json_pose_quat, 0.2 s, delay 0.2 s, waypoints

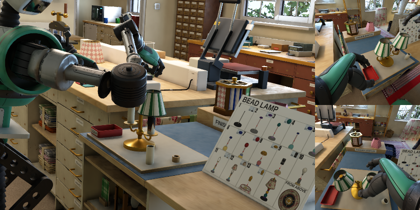R 502 -92 312, 14 53 -84, 97 -26 0, 82, tips 15 -1 124, 24 95 125, 6 96 125, -10 40 66, -21 39 60. L 430 197 225, -11 -56 -82, -98 18 0, 45, tips 15 -17 124, 24 -77 125, 6 -77 125, -10 -40 66, -22 -39 60. Base. Camera -393 -1499 572, 55 80 -22, 83 -55 6
{"right": {"position": [0.502, -0.092, 0.312], "rotation": [0.174, -0.761, -0.582, -0.226], "gripper": 0.082, "thumb": [0.015, -0.001, 0.124], "index": [0.024, 0.095, 0.125], "middle": [0.006, 0.096, 0.125], "ring": [-0.010, 0.040, 0.066], "little": [-0.021, 0.039, 0.060]}, "left": {"position": [0.430, 0.197, 0.225], "rotation": [0.232, 0.610, -0.733, 0.192], "gripper": 0.045, "thumb": [0.015, -0.017, 0.124], "index": [0.024, -0.077, 0.125], "middle": [0.006, -0.077, 0.125], "ring": [-0.010, -0.040, 0.066], "little": [-0.022, -0.039, 0.060]}, "base": [0.000, 0.000, 0.000]}

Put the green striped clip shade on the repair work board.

{"right": {"position": [0.500, -0.089, 0.313], "rotation": [0.171, -0.760, -0.583, -0.230], "middle": [0.006, 0.095, 0.125]}, "left": {"position": [0.428, 0.199, 0.226], "rotation": [0.233, 0.609, -0.733, 0.194], "little": [-0.021, -0.039, 0.060]}, "base": [0.021, -0.021, -0.023]}
